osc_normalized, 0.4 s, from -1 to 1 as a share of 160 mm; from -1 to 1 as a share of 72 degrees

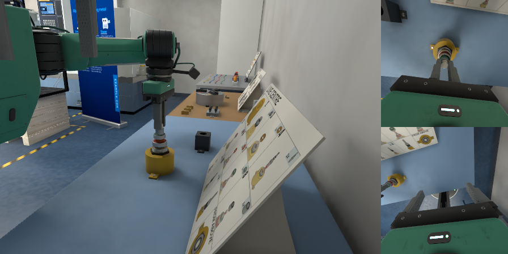R 447 -101 340, 0 -1 -100, 0 -100 1, 110. L 428 260 142, 0 0 -100, 0 -100 0, 18. Base. Camera 666 -331 345, -23 92 -32, 97 26 4

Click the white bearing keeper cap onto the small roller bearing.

[-0.003, 0.002, 0.001, 0.000, 0.000, 0.000, -1.00, -0.001, 0.000, 0.028, 0.000, 0.000, 0.000, 0.99, 0.000, 0.000, 0.000]
